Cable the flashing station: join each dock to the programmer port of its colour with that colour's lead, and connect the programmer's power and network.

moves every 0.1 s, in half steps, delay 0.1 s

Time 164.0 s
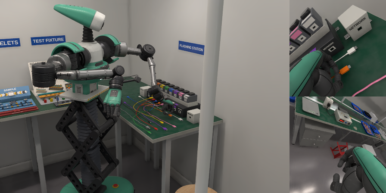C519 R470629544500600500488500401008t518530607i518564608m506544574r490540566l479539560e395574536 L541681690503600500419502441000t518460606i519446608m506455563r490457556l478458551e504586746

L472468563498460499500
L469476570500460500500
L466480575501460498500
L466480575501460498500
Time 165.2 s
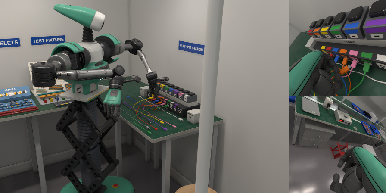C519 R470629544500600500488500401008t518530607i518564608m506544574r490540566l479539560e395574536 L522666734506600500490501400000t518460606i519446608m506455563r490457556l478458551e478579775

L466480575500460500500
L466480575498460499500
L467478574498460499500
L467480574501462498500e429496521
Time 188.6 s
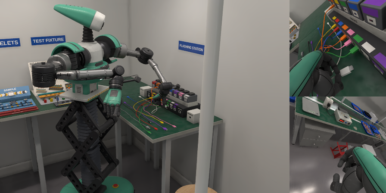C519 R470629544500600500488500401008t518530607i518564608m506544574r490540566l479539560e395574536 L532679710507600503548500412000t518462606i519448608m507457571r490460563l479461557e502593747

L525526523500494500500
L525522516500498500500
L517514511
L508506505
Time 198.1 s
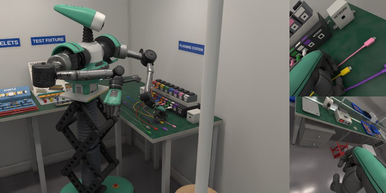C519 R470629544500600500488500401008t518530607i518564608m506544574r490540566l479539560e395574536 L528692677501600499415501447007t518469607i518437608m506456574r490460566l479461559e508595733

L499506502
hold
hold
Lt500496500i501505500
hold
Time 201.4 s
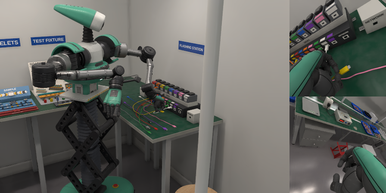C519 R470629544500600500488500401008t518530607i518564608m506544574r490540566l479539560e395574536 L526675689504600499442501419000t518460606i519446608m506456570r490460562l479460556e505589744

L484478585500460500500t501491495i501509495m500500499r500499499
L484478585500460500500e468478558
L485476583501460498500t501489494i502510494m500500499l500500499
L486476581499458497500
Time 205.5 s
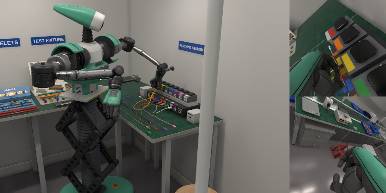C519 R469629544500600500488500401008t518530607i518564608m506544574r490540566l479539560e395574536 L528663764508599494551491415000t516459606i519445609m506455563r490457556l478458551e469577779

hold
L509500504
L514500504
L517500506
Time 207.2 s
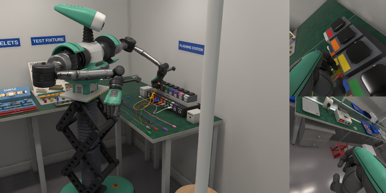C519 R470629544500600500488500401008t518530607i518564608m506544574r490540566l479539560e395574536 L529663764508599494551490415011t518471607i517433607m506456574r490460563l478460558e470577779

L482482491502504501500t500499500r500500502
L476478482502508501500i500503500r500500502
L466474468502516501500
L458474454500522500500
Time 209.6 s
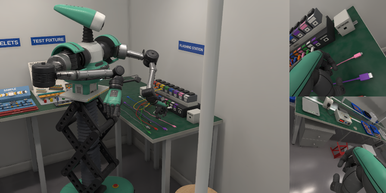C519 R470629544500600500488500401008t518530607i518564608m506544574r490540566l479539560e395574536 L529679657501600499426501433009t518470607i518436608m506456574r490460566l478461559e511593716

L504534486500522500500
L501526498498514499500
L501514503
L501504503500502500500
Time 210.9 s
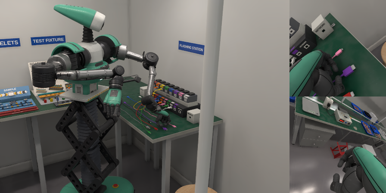C519 R470629544500600500488500401008t518530607i518564608m506544574r490540566l479539560e395574536 L532690653501600500410501456002t518466605i519441606m506456573r490460565l479461559e510597713

L502510501t499502501i499498501
L499504502500500500500
Li500498501
hold
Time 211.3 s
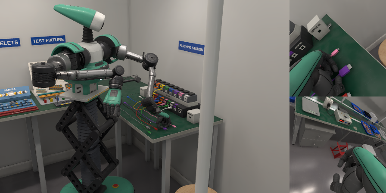C519 R470629544500600500488500401008t518530607i518564608m506544574r490540566l479539560e395574536 L532692653502600499410501456003t518467606i519441607m506456574r490460566l479461560e510597713

Li500501502
Li500503501
Li500504501
Li500504500
Li500505500
hold
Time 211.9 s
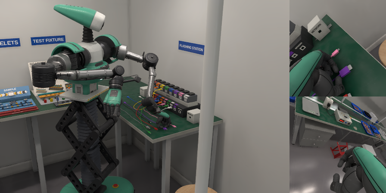C519 R470629544500600500488500401008t518530607i518564608m506544574r490540566l479539560e395574536 L533692653502600499410501456002t517467606i518443608m506457574r490460566l479461560e510597713

Li501505500
hold
Lt501496498i501503498m500500499r500500499l500500499
Lm500500498
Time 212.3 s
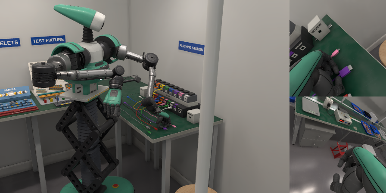C519 R470629544500600500488500401008t518530607i518564608m506544574r490540566l479539560e395574536 L532692653502600499410501456000t518467606i519447607m506456574r490460566l479461559e510597713

Lt500495499i500502499r500499498l500500498
hold
Li500502500m500500499
hold
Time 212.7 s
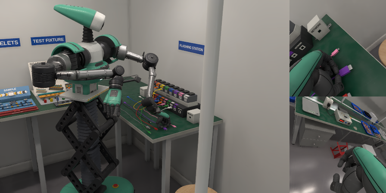C519 R470629544500600500488500401008t518530607i518564608m506544574r490540566l479539560e395574536 L532692653502600499410501456000t518464605i519447606m506456572r490459564l479460558e510597713

L497498501t500497499r500500499
L497494501i500503500
L498482499500494500500
L500472500500488500500m500500499l500500499
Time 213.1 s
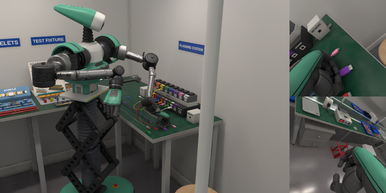C519 R470629544500600500488500401008t518530607i518564608m506544574r490540566l479539560e395574536 L532691653501600499410501456000t517463606i519448607m506456571r490459563l479460557e510597713

L500460500500478500500t501496499i501504498r500500499
L499456502500472500500t501495498i501505497m500500498r500500498l500500498
L500456504499466497500t501494498m500500498
L501462510499462497500t501494497i501506496m500500498
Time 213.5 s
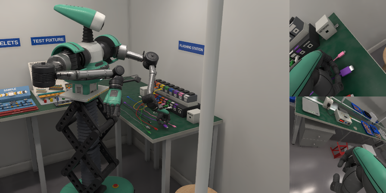C519 R470629544500600500488500401008t518530607i518564608m506544574r490540566l479539560e395574536 L532683653502600499418501442000t517463606i519448608m507456570r490459562l478460556e511594713

L501472520501460498500t501493497i501507496r499499499l501499499
L501482532500460500500t501492496m500500499
L500492540500460500500i502508495
L501496546498460499500t501491495m500500499r500500499
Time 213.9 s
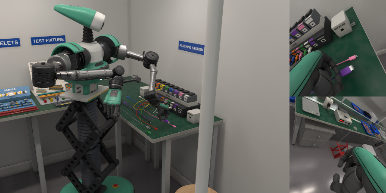C519 R470629544500600500488500401008t518530607i518564608m506544574r490540566l479539560e395574536 L532678658503600499437501422000t517463606i519448608m507456568r490459560l479460555e511595715

L502498549499460497500t501490495i502509494l500500499
L502498549501460498500
L502500549501460498500t501489494i502511493m500500499r500499499
L502498549501460498500
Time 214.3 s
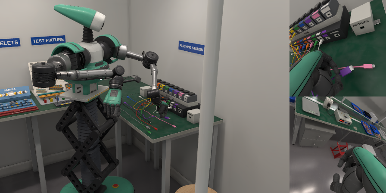C519 R470629544500600500488500401008t518530607i518564608m506544574r490540566l479539560e395574536 L533678669505600500465501406000t517463606i519448608m507456567r490459559l478459554e510596720

L502498549498460499500t502488493i502512492m500499498r500499499l500500499
L502498549498460499500
L502498549498460499500t502486492i502513491r500500499
L500498548501460498500
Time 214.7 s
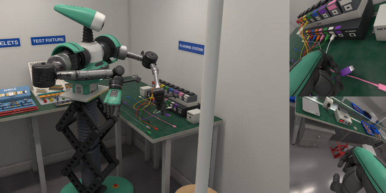C519 R470629544500600500488500401008t518530607i518564608m506544574r490540566l479539560e395574536 L533678679506600500493500400000t517463606i519448608m507455565r490458559l478459553e509596726

L502498549501460498500t502485491i503514490m500500499r500500499l501499499
L503498547501460498500
L503498547498460499500t502484490i503515489m500500499r500499498l500499499
L502498549498460499500
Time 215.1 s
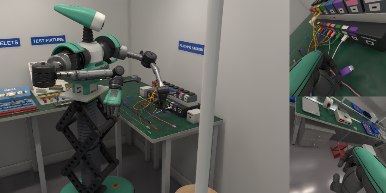C519 R470629544500600500488500401008t518530607i518564608m506544574r490540566l479539560e395574536 L534677687507600502518501402000t517462606i519448608m507455564r490458558l479459552e507596733

L502500549498462499500
L504502545501464498500t503483490i504516488m500500499l500500499
L511508543501470498500
L520514539500476500500
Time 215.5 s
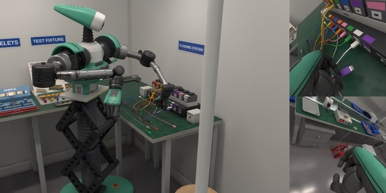C519 R470629544500600500488500401008t518530607i518564608m506544574r490540566l479539560e395574536 L535678698507600503545499411000t517462607i519448609m507455563r490457556l478458551e505596738

L528522535500486500500
L530524527500494500500
L526522519
L517514511
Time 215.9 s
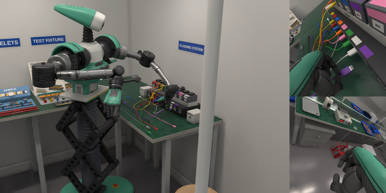C519 R470629544500600500488500401008t518530607i518564608m506544574r490540566l479539560e395574536 L540682703506600503551499414000t517462607i519448609m507455563r490457556l478458551e505598738

L508508505
hold
L500500500
hold
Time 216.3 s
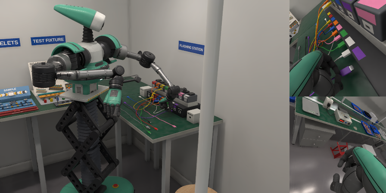C519 R470629544500600500488500401008t518530607i518564608m506544574r490540566l479539560e395574536 L542684704507600503551499414000t517462607i519448609m507455563r490457556l478458551e505598738

L500498500499500497500
L502496501496500495500
L504494505493500493500
L507492507490500489500
L508492510490500489500
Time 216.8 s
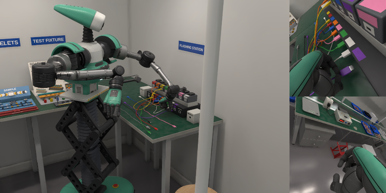C519 R470629544500600500488500401008t518530607i518564608m506544574r490540566l479539560e395574536 L542683705510599500551495414000t517462607i519448609m507455563r490457556l478458551e504597741

L509494508
L512498508
L513500506
L510500507
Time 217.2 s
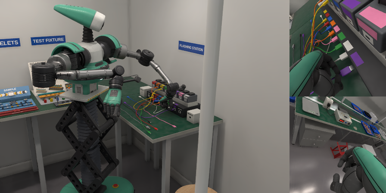C519 R470629544500600500488500401008t518530607i518564608m506544574r490540566l479539560e395574536 L545682706514599497550490414000t517462607i519448609m507455563r490457556l478458551e503596743

L508498505
L508498505
Lt503481488i504518486
Lt504479486i505520484
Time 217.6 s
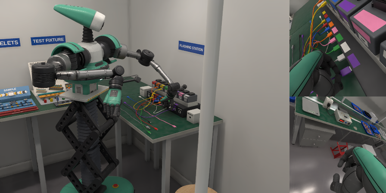C519 R470629544500600500488500401008t518530607i518564608m506544574r490540566l479539560e395574536 L546682707514599497550490414000t517462607i519448609m507455563r490457556l478458551e504596743

Lt504477483i505522481
Lt505476483i506523480
hold
hold
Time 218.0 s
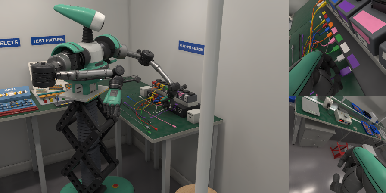C519 R470629544500600500488500401008t518530607i518564608m506544574r490540566l479539560e395574536 L546682707514599497551490414000t516461607i519447609m507455563r490457556l478458551e503596743

hold
hold
L508500503
L511500505
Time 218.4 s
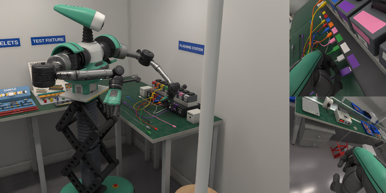C519 R470629544500600500488500401008t518530607i518564608m506544574r490540566l479539560e395574536 L546682707514599496551490414000t516461607i519447610m507455563r490457556l478458551e504596743

L517500506
L521498509499500497500
L522500510
L521500509
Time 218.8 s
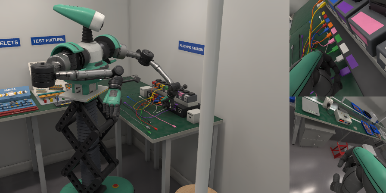C519 R469629544500600500488500401008t518530607i518564608m506544574r490540566l479539560e395574536 L547682707514599496551489414000t515461607i519447610m507455563r490457556l478458551e504596743

L519500507
hold
Li506524478
hold
hold
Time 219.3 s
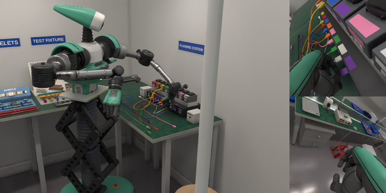C519 R469629544500600500488500401008t518530607i518564608m506544574r490540566l479539560e395574536 L548682708514599496551489414000t515461606i519447610m507455563r490457556l478458551e504596743

L516500505
L519500507
hold
L519498507
hold
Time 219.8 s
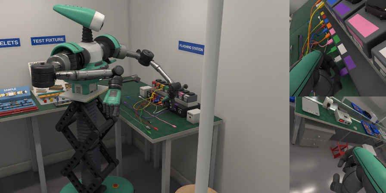C519 R469629544500600500488500401008t518530607i518564608m506544574r490540566l479539560e395574536 L548682708514599496551489414000t515461607i519447610m507455563r490457556l478458551e504596742

hold
Lt506479484i506522481l500500501
L517498506t504490493i503511489m500499503r500502504
L514498504t502502498i500496496m500503506r500504506l501502504
L512498503t502508501i499491498m500501506r500501505l501502507
L508498503500500500500t502510502i499491499r500500503l501502506
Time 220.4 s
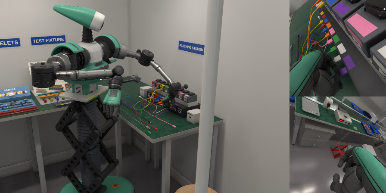C519 R470629544500600500488500401008t518530607i518564608m506544574r490540566l479539560e395574536 L549682707515599496550489414001t517465606i518441608m507457569r490460562l478460557e504596742

L502496504t501509502i499493499m500500502r500500502
L498494506t500503500i499495500m500500502r500500502l500500502
L494492501t500500499i500497500m499500504r500500502
L487486494500504500500i500501500r500500502
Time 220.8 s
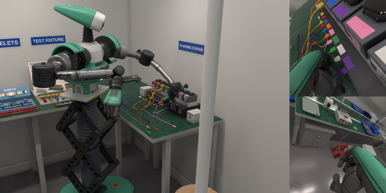C519 R470629544500600500489500401008t518530607i518564608m506544574r490540566l479539560e395574536 L549681708515599496551489414009t518470607i517434607m506457572r490460564l478461559e504596743

L483478486502510501500t500499500i500503500r500500502
L474472478502516501500
L464472467502524501500
L455478455503532502500i500501500
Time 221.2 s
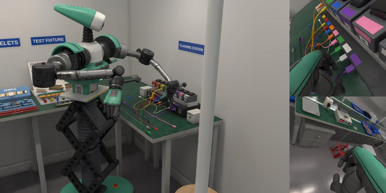C519 R470629544500600500488500401008t518530607i518564608m506544574r490540566l479539560e395574536 L542676702514599495539490408007t518469607i518437608m506457574r490460566l478461559e503594745

L452486445503536502500
L454494435503540502500
L456498431503540502500e517502463
L458500428503540502500
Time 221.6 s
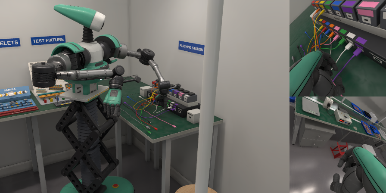C519 R470629544500600500488500401008t518530607i518564608m506544574r490540566l479539560e395574536 L533675689511599495512493401007t518469607i518437608m506457574r490460566l478461559e505594740

L458500428503540502500
L458500428503542502500
L458500428503542502500
L457500430503540502500e514502442
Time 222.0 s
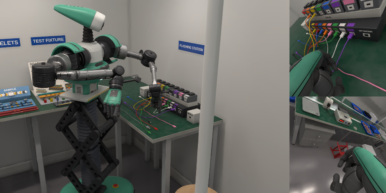C519 R470629544500600500488500401008t518530607i518564608m506544574r490540566l479539560e395574536 L525675676509599495486496401007t518469607i518437608m506457574r490460566l478461559e508596730

L456500429503540502500e516490434
L458500428503540502500e514488430
L458502428503540502500e512488427
L458500428503540502500e508484424
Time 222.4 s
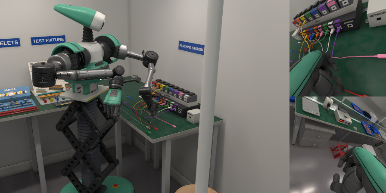C519 R470629544500600500488500401008t518530607i518564608m506544574r490540566l479539560e395574536 L516675662506600496459498409007t518469607i518437608m506457574r490460566l478461559e511594716

L459500431503540502500e503488428
L462502433503540502500
L464508438503540502500
L470516450503542502500
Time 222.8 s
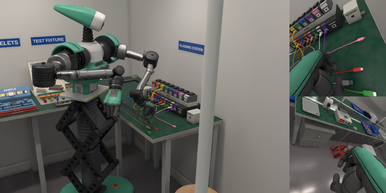C519 R470629544500600500488500401008t518530607i518564608m506544574r490540566l479539560e395574536 L507676647503600498433501426007t518469607i518437608m506457574r490460566l478461559e511593702

L478526464503540502500
L487532480503536502500
L494534491501530503500
L499528497501522503500
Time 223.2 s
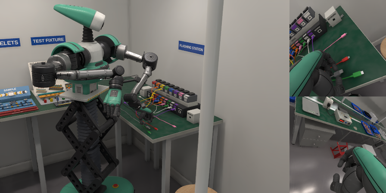C519 R470629544500600500488500401008t518530607i518564608m506544574r490540566l479539560e395574536 L505682643502600499418501443007t518469607i518437608m506457574r490460566l478461559e510594697

L500520500500516500500
hold
hold
hold
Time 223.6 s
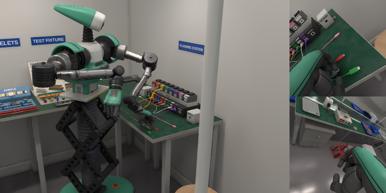C519 R470629544500600500488500401008t518530607i518564608m506544574r490540566l479539560e395574536 L505685643502600499414501449007t518469607i518437608m506457574r490460566l478461559e509594697

hold
L506510494500504500500
L509520489499510502500
L511530486501512503500
L511532486500512500500
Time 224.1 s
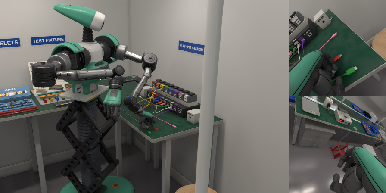C519 R470629544500600500488500401008t518530607i518564608m506544574r490540566l479539560e395574536 L506688641501600499411500454007t518469607i518437608m506457574r490460566l478461559e509595696

L507528490500508500500e493520496
L502520497e495520504
Le497514505
hold
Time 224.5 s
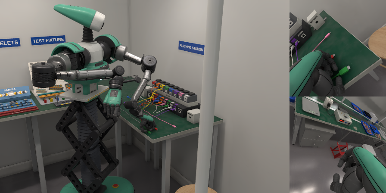C519 R470629544500600500488500401008t518530607i518564608m506544574r490540566l479539560e395574536 L507692640501600499410500457007t518469606i518437607m506457574r490460566l478461559e508598696

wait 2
Lt500496500i501504501
hold
Lt500496500i500504501
Lt500497500i500505500
